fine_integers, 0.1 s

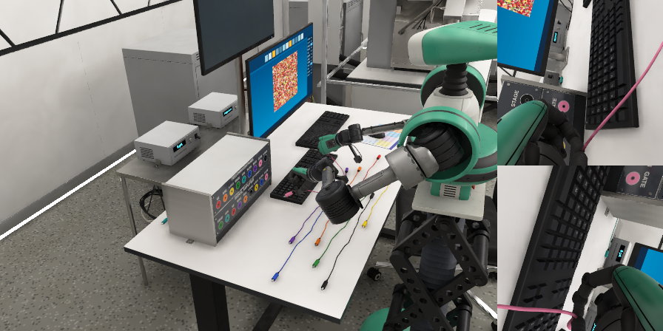R 500 -399 90, 38 -74 -55, 80 56 -21, 0, tips 19 40 107, 24 51 108, 6 45 63, -10 43 56, -22 42 51. L 509 -49 82, 49 20 -85, -55 82 -13, 0, tips 18 -40 107, 19 -53 109, 7 -44 65, -10 -42 58, -21 -41 52. Base. Camera -37 1357 1031, 41 -78 -48, -90 -43 -6
49973,-39920,9006,9252,20662,-7620,0,1944,3952,10688,2357,5096,10819,638,4463,6284,-1033,4313,5610,-2198,4174,5124,50861,-4862,8214,-7935,24570,507,0,1753,-3969,10711,1890,-5256,10852,651,-4435,6516,-1022,-4223,5753,-2138,-4082,5216,0,0,0

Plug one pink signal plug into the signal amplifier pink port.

50812,-35876,9037,7300,20778,-7407,0,1891,4853,10191,2053,4360,10335,640,4443,6293,-1047,4343,5593,-2141,4117,5190,51789,-3437,8299,-6484,24767,-369,0,1753,-4569,10411,1990,-4756,10552,651,-4435,6417,-1055,-4159,5820,-2167,-4079,5190,4,-1,0
